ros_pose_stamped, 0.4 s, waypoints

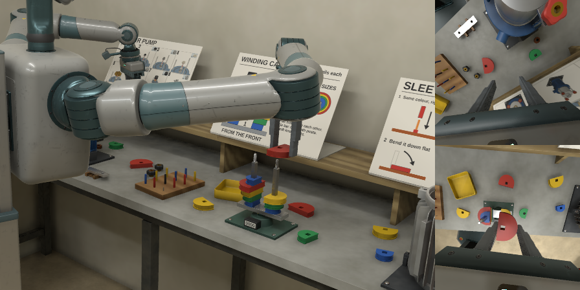R 599 -289 236, 0 0 -100, 18 -98 0, 53. L 574 460 196, 11 -3 -99, 19 98 -1, 66. Base. Camera -483 -1405 707, 58 76 -29, 80 -60 5
right_pose: {position: {x: 0.5991, y: -0.2886, z: 0.2362}, orientation: {x: -0.996, y: -0.090, z: 0.000, w: 0.001}}
right_gripper: {position: 0.0530}
left_pose: {position: {x: 0.5738, y: 0.4603, z: 0.1959}, orientation: {x: 0.094, y: 0.994, z: -0.009, w: 0.057}}
left_gripper: {position: 0.0661}
base: {forward: 0.0000, left: 0.0000, turn_left: 0.000}

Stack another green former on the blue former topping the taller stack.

right_pose: {position: {x: 0.5954, y: -0.2845, z: 0.2275}, orientation: {x: -0.992, y: -0.129, z: 0.001, w: 0.000}}
right_gripper: {position: 0.0431}
left_pose: {position: {x: 0.5712, y: 0.5926, z: 0.1738}, orientation: {x: -0.016, y: 0.997, z: 0.002, w: 0.077}}
base: {forward: 0.0000, left: 0.0001, turn_left: 0.000}
